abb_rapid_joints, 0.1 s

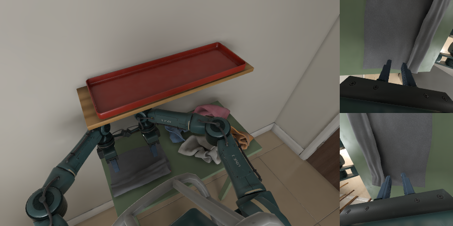R joints 95 14 -102 59 -66 97 -46, 513 -88 42, -33 0 -94, 94 1 -33, 28. L joints 94 12 -100 56 112 -99 -46, 519 87 41, -34 0 -94, -94 0 34, 28. Torso joints 250. Base. Camera 53 44 836, 60 -29 -75, -44 -90 -1
T_ROB_R: MoveAbsJ [95.4,13.6,-102.3,59.1,-66.2,97.4,-46.1], vmax, fine, tool0;
T_ROB_R: g_MoveTo 27.8;
T_ROB_L: MoveAbsJ [94.0,12.2,-100.2,56.0,111.8,-99.1,-46.4], vmax, fine, tool0;
T_ROB_L: g_MoveTo 27.7;
Set_torso [249.6];
Set_base [0.0,0.0,0.0];

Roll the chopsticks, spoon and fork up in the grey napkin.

T_ROB_R: MoveAbsJ [96.4,15.8,-102.9,62.6,-70.7,91.7,-45.5], vmax, fine, tool0;
T_ROB_L: MoveAbsJ [94.8,13.4,-100.5,58.4,107.0,-93.3,-45.7], vmax, fine, tool0;
Set_base [-0.2,0.0,0.0];
